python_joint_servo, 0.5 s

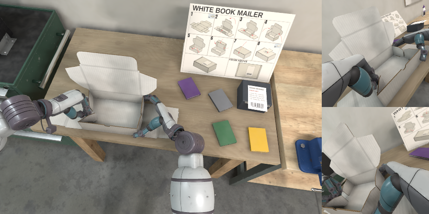R joints 18 18 -7 97 71 -53 18, 661 -93 904, -1 90 -44, 100 2 0, 119, tips 20 -26 144, 32 144 144, 7 143 148. L joints 40 46 -46 115 38 -56 37, 629 114 926, 5 -21 -98, -93 34 -12, 0, tips 18 -57 148, 32 -59 154, 4 -64 155. Torso joints 555. Base. Camera 302 -221 1698, 46 5 -89, 15 -99 2
right.servo_j([0.313, 0.320, -0.119, 1.693, 1.244, -0.922, 0.320])
right.gripper.move(0.119)
right.move_thumb(0.020, -0.026, 0.144)
right.move_index(0.032, 0.144, 0.144)
right.move_middle(0.007, 0.143, 0.148)
left.servo_j([0.697, 0.801, -0.804, 1.999, 0.662, -0.984, 0.638])
left.gripper.move(0.000)
left.move_thumb(0.018, -0.057, 0.148)
left.move_index(0.032, -0.059, 0.154)
left.move_middle(0.004, -0.064, 0.155)
torso.move(0.555)
base.move(0.000, 0.000, 0.000)

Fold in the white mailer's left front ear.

right.servo_j([0.314, 0.319, -0.120, 1.688, 1.246, -0.924, 0.320])
right.move_thumb(0.017, -0.003, 0.151)
right.move_index(0.032, 0.137, 0.146)
right.move_middle(0.005, 0.123, 0.152)
left.servo_j([0.836, 0.651, -0.844, 1.865, 0.838, -1.351, 0.737])
left.move_thumb(0.020, -0.062, 0.146)
left.move_index(0.032, -0.056, 0.152)
left.move_middle(0.005, -0.060, 0.152)
